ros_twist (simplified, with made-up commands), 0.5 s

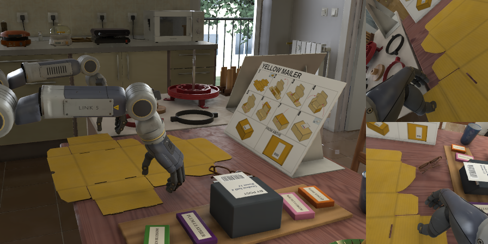R 673 -178 795, -20 46 -87, 86 -34 -38, 52, tips 15 13 124, 21 81 126, 4 81 125, -13 81 122, -28 83 109. L 638 271 786, -24 -1 -97, -97 -4 25, 52, tips 15 -13 124, 21 -80 125, 4 -81 125, -12 -81 122, -28 -83 109. Base. Camera 391 -1042 1219, 36 89 -30, 93 -37 1

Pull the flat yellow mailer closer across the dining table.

right_twist: {linear: {x: -0.069, y: 0.003, z: -0.024}, angular: {x: -0.01, y: 0.00, z: 0.01}}
right_gripper: {position: 0.052}
right_thumb: {thumb_x: 0.000, thumb_y: 0.000, thumb_z: 0.000}
right_index: {index_x: 0.000, index_y: 0.000, index_z: 0.000}
right_middle: {middle_x: 0.000, middle_y: 0.000, middle_z: 0.000}
right_ring: {ring_x: 0.000, ring_y: 0.000, ring_z: 0.000}
right_little: {little_x: 0.000, little_y: 0.000, little_z: 0.000}
left_twist: {linear: {x: -0.072, y: 0.010, z: -0.024}, angular: {x: 0.01, y: 0.00, z: 0.00}}
left_gripper: {position: 0.053}
left_thumb: {thumb_x: 0.000, thumb_y: 0.000, thumb_z: 0.000}
left_index: {index_x: 0.000, index_y: 0.000, index_z: 0.000}
left_middle: {middle_x: 0.000, middle_y: 0.000, middle_z: 0.000}
left_ring: {ring_x: 0.000, ring_y: 0.000, ring_z: 0.000}
left_little: {little_x: 0.000, little_y: 0.000, little_z: 0.000}
cmd_vel: {linear: {x: 0.000, y: 0.000}, angular: {z: 0.000}}
